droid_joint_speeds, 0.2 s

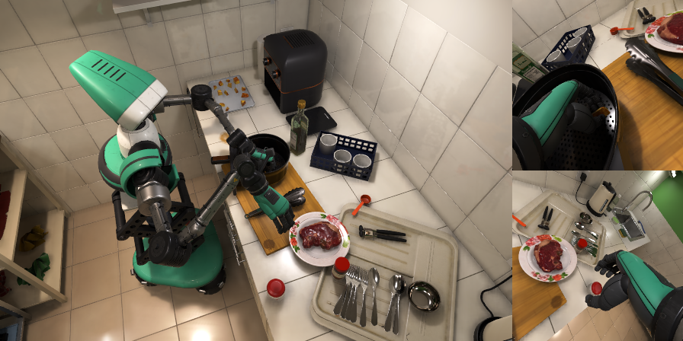R joints 118 93 -75 108 64 -109 58, 391 -532 263, -1 0 -100, 55 -84 0, 54, tips 15 12 124, 21 81 126, 4 81 126, -12 82 122, -27 84 109. L joints 90 0 -86 86 49 -74 86, 485 -207 54, -4 -24 -97, -99 14 1, 10, tips 15 -33 124, 23 -58 125, 6 -58 125, -10 -43 56, -22 -42 51. Torso joints 240. Base. Camera 171 -998 1123, 20 60 -77, 93 -36 -4

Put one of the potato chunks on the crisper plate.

[0.00, 0.00, 0.00, 0.00, 0.00, 0.00, 0.00, 0.44, 0.000, 0.000, 0.000, 0.000, 0.000, 0.000, 0.000, 0.000, 0.000, 0.000, 0.000, 0.000, 0.000, 0.000, 0.000, 0.00, 0.00, 0.00, 0.00, 0.00, 0.00, 0.00, 1.00, -0.005, 0.035, 0.010, 0.004, -0.017, 0.010, -0.002, -0.016, 0.008, 0.000, 0.000, 0.000, 0.000, 0.000, 0.000, 0.000, 0.000, 0.000, 0.00]
